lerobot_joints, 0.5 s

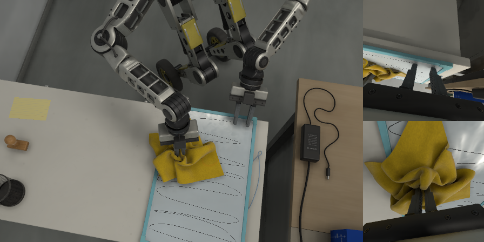R joints 36 66 -32 89 -120 82 -140, 479 -481 36, 27 -14 -95, 47 88 0, 8. L joints 82 -19 -110 55 -121 36 -129, 511 -258 21, 49 -51 -71, 72 69 0, 30. Torso joints 282. Camera 708 -628 1017, -29 20 -94, 58 82 -1
{"right_j1.pos": 36.0, "right_j2.pos": 66.4, "right_j3.pos": -32.1, "right_j4.pos": 88.9, "right_j5.pos": -120.0, "right_j6.pos": 82.1, "right_j7.pos": -140.3, "right_grip.pos": 7, "left_j1.pos": 81.7, "left_j2.pos": -19.5, "left_j3.pos": -110.1, "left_j4.pos": 54.6, "left_j5.pos": -121.3, "left_j6.pos": 35.9, "left_j7.pos": -129.2, "left_grip.pos": 27, "t1.pos": 282.4}

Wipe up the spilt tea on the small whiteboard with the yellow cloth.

{"right_j1.pos": 43.4, "right_j2.pos": 58.0, "right_j3.pos": -35.7, "right_j4.pos": 82.0, "right_j5.pos": -125.0, "right_j6.pos": 85.0, "right_j7.pos": -141.3, "right_grip.pos": 6, "left_j1.pos": 81.1, "left_j2.pos": -20.0, "left_j3.pos": -110.3, "left_j4.pos": 53.4, "left_j5.pos": -119.9, "left_j6.pos": 36.0, "left_j7.pos": -130.6, "left_grip.pos": 27, "t1.pos": 281.6}
